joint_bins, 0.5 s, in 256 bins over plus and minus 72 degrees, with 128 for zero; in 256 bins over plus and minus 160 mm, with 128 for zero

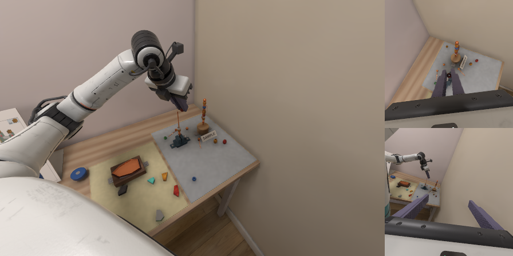R joints -5 71 82 120 -49 94 -17, 279 -335 488, 67 66 -34, 74 -62 26, 128. L joints 60 52 -39 116 -121 101 46, 529 283 211, 50 1 -86, 2 -100 0, 15. Torso joints 346. Base. Head 28 43. Camera 144 39 519, 65 34 -68, 46 -89 0

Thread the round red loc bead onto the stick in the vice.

128 128 128 128 128 128 128 255 125 133 131 129 130 125 127 22 128 128 128 128 128 128
